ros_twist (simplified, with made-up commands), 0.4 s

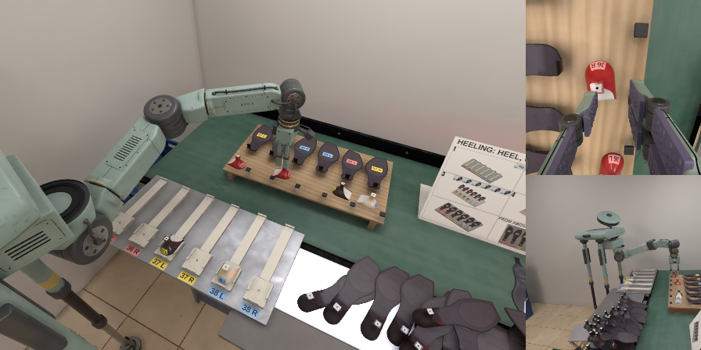R 841 -105 147, -1 0 -100, -94 -35 1, 32. Base. Camera 242 -524 783, 54 46 -70, 68 -74 3

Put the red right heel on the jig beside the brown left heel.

twist: {linear: {x: 0.037, y: 0.011, z: -0.003}, angular: {x: 0.00, y: 0.00, z: 0.13}}
gripper: {position: 0.032}
cmd_vel: {linear: {x: 0.000, y: 0.000}, angular: {z: 0.000}}
